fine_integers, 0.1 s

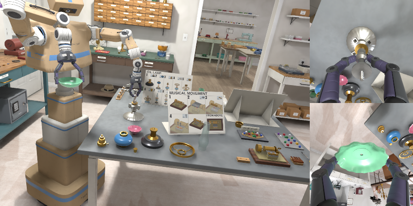R 425 -347 390, 38 -19 -90, 45 90 -1, 113, tips 0 -64 147, 0 65 147. L 483 211 178, 0 0 -100, 42 91 0, 21, tips 0 19 145, 0 -18 145. Base. Camera 1321 -1200 766, -40 84 -36, 88 46 10
42529,-34738,38985,6188,26395,-1465,11272,0,-6443,14677,0,6489,14692,48349,21093,17754,-6735,-30664,-59,2090,0,1933,14489,0,-1817,14499,0,0,0

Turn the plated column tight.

42517,-34743,39037,6188,26395,-1454,9791,0,-5343,14865,0,4897,14987,48369,21074,17817,-14358,-27917,-65,646,0,-654,13295,0,1766,12595,2,-3,-2
